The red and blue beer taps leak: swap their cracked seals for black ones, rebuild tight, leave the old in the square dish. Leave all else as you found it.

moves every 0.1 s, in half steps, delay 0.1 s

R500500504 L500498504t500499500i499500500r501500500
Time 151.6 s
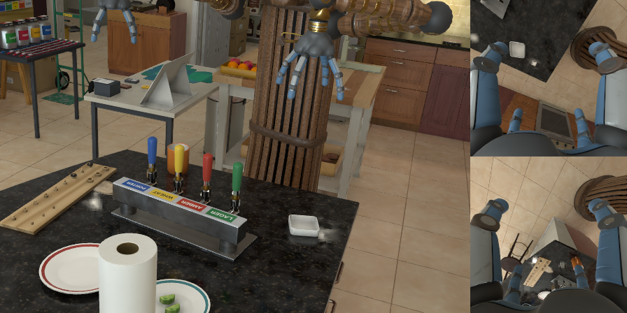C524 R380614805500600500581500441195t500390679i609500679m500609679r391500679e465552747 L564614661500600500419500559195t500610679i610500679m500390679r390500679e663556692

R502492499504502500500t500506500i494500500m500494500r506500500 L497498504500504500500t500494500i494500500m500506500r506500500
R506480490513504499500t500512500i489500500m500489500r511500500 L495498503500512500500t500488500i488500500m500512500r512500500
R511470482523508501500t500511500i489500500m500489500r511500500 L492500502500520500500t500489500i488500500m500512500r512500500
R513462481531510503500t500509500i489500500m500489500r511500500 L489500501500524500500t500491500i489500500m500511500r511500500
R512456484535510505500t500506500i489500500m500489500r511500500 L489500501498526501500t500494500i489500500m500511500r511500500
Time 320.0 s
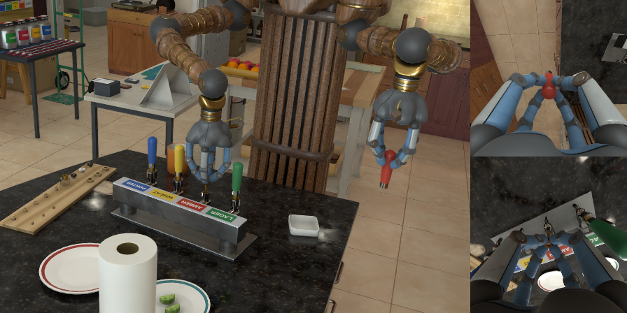C524 R489671605500600500485500401014t500483677i517499678m500516678r484500678e444585700 L602625553500600500408500461023t500522678i521501679m500480678r478500679e655576642

Lt499491495i490499495
R499480503 Lt499491496
R499456503 Lt499491496
R499432504499506498500 Lt499491495
R502418506499514498500 Lt499491495
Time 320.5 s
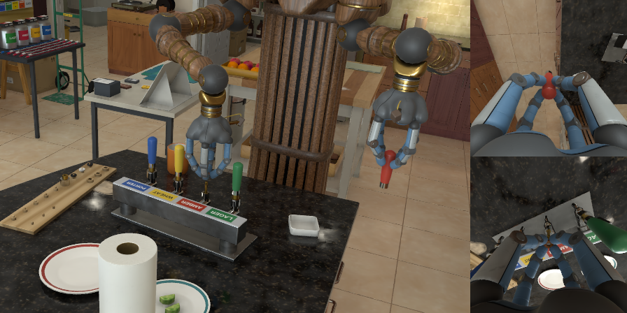C524 R489667605500600500486500401014t500483677i517499678m500516678r484500678e444583700 L602625553500600500408500461023t500522678i521501679m500480678r478500679e655576642

R514412506500518500500t501512493i481502489m499482489r520499488 Lt499491495
R530412507500516500500 Lt499491495
R551428507500514500500 Lt499491495
R568450510500512500500 Lt499491495
R585474510502508499500 Lt499491496
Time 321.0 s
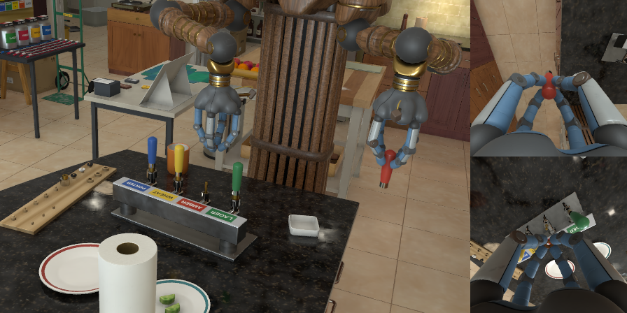C524 R495645606500600499472499404014t500483677i517500678m499516678r484499678e446571700 L602625553500600500408500461023t500522678i521501679m500480678r478500679e655576642

R594492512502506499500 Lt499491496
R601504514500506500500 Lt499491496
R601506514498506501500 Lt499491495
R601506514500506500500 Lt499491495
R601506514500506500500 Lt499491495
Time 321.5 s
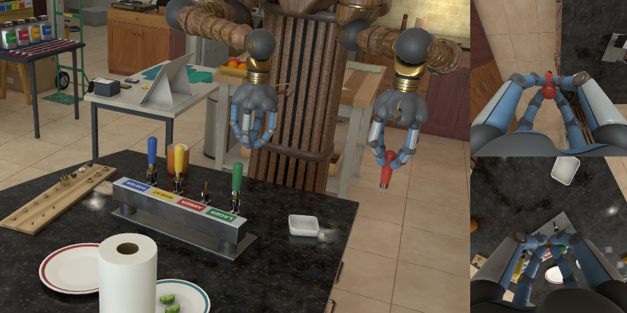C524 R522643608500600500465500406014t500483677i517500678m499516678r484499678e459569693 L602625553500600500408500461023t500522678i521501679m500480678r478500679e655576642

R601508514499506498500 Lt499491495
R601510514499506498500 Lt499491495
R599516512500506500500 Lt499491495
R594526512498508501500 Lt499491495
R581544512497510499500 Lt499491496
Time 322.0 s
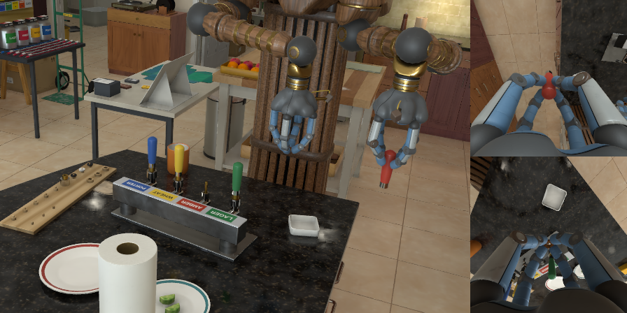C524 R550646611500600501459500409014t500483677i517500678m499516678r484499678e478571687 L602625553500600500408500461023t500522678i521501679m500480678r478500679e655576642

R564562509499510498500t501512493i481500489m501482489r520500488 Lt499491496
R540580508499512498500 Lt499491495
R521592506497516499500 Lt499491495
R506592506497518499500 Lt499491495
R501582504499518498500 Lt499491495
